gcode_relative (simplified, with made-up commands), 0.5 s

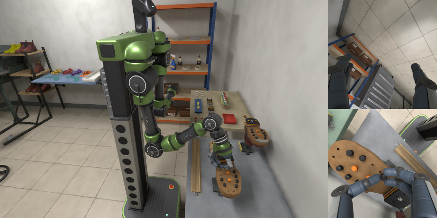R 453 -311 1038, -1 1 -100, -73 68 1, 4, tips 0 -12 129, 12 10 130, -12 9 130. L 83 564 885, -2 48 -88, -70 -63 -33, 126, tips 0 75 145, 12 -74 147, -12 -74 147. Base. Camera 306 -954 1703, -16 86 -48, 99 16 -3

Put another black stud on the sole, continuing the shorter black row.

T1 G91 G1 X1.7 Y-11.3 Z-12.7 A0.0 B0.0 C0.0 S1.8
